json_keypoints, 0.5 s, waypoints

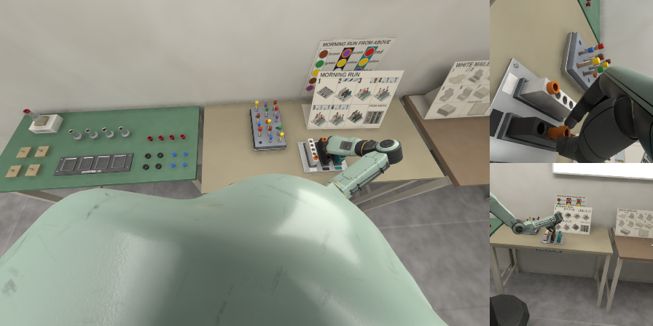R 656 -154 103, 50 7 -87, -14 99 0, 7, tips 20 37 149, 21 72 151, 9 53 82, -14 50 73. Base. Camera 86 27 853, 39 19 -90, 44 -90 0
{"arm": {"points": [596.0, -162.5, 206.7, 657.3, -167.5, 102.8, 653.7, -141.1, 102.8], "thumb": [19.8, 36.8, 148.7], "index": [21.1, 72.0, 150.6], "middle": [8.5, 53.1, 81.6], "ring": [-13.5, 49.8, 72.9]}, "base": [0.0, 0.0, 0.000]}

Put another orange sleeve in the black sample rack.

{"arm": {"points": [594.4, -162.2, 192.2, 655.2, -163.9, 88.2, 652.4, -144.1, 88.2], "thumb": [20.3, 40.8, 147.7], "index": [21.1, 68.8, 149.5], "middle": [8.5, 53.1, 81.7], "ring": [-13.5, 49.8, 73.0]}}
